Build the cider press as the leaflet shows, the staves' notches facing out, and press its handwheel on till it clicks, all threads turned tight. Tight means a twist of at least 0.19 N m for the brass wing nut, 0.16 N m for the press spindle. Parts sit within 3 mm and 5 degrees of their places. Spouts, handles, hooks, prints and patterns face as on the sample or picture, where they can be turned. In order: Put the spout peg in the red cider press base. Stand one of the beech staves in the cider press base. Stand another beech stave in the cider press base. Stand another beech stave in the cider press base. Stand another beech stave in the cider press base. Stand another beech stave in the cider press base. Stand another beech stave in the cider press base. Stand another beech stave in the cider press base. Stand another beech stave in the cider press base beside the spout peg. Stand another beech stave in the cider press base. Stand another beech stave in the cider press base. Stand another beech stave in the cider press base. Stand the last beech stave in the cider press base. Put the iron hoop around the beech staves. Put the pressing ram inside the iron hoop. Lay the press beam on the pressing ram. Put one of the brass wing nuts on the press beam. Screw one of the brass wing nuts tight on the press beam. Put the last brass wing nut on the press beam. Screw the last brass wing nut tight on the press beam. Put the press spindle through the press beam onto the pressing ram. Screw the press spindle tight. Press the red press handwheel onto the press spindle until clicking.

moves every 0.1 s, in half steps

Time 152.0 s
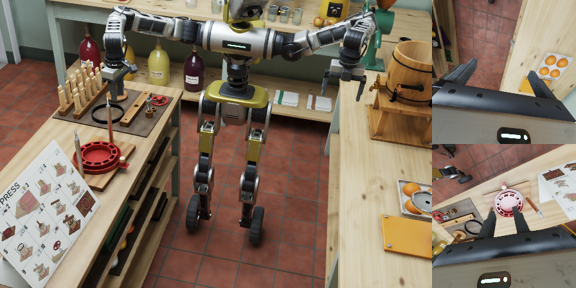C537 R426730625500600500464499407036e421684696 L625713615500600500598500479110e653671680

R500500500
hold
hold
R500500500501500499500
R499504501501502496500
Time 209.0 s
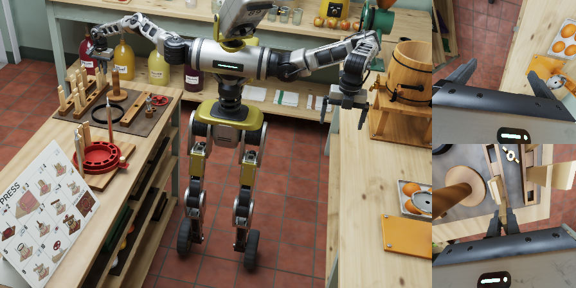C537 R377792781500600500403500526013e433710744 L616713571500600500598500479110e644671636

Re514518508
Re516520510
Re517522508
Re516528507
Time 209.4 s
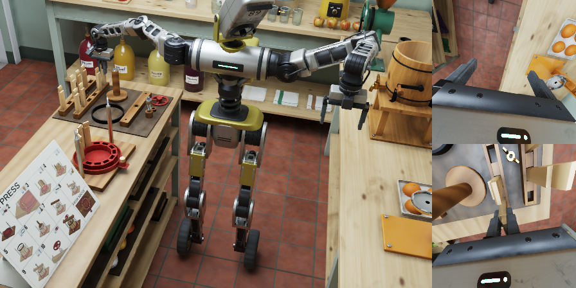C537 R377792781500600500403500526013e436714745 L616714571500600500598500479110e644672636

Re511530506
Re511530503
Re513530501
Re508530500
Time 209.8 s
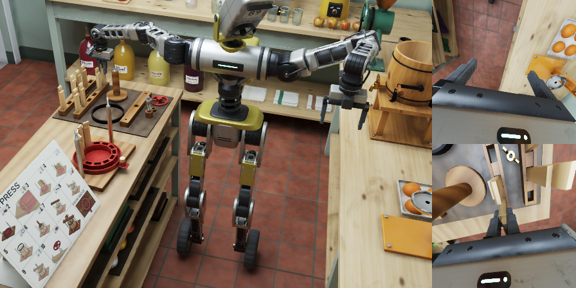C537 R378792781500600500403500526013e438720746 L616713571500600500598500479110e644671636

R500490500
R500476500
R500454500
R500432500e514470511
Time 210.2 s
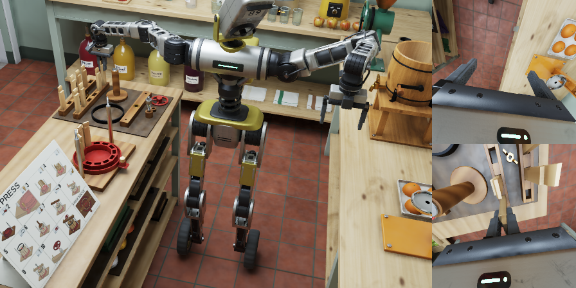C537 R377787781500600500403500526013e440719747 L616713571500600500598500479110e644672636

R500412500
R501398501
R500394500500494500500
R499398499500486500500
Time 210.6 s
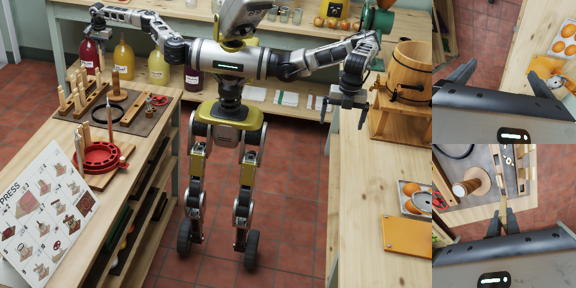C537 R378766782499600501403499524013e443709749 L616713571500600500598500479110e644672636

R497414492499482499500
R494436483499480499500
R489456458500474500500e506500503
R484466428500468500500e511530506
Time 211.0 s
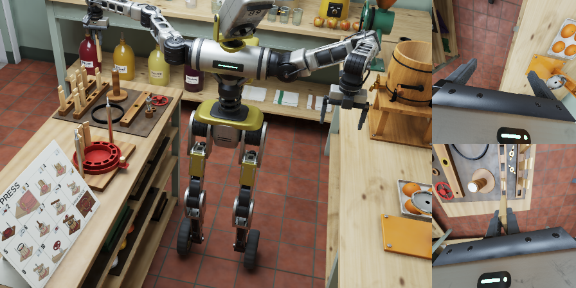C537 R376750775500600500400500505013e443703749 L616713571500600500598500479110e644672636

R483472412500464500500e506538503
R484478405500464500500e499524501
R487482402500462500500
R492486404499462499500
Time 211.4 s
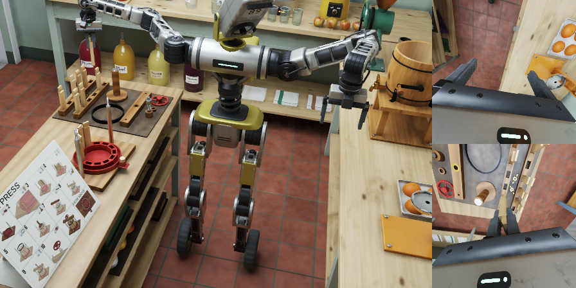C537 R373746754499600501403500477013e443707750 L616713571500600500598500479110e644671636

R496490405499462499500
R497488404500462500500
R499490405500462500500e483506492
R503492407499462499500
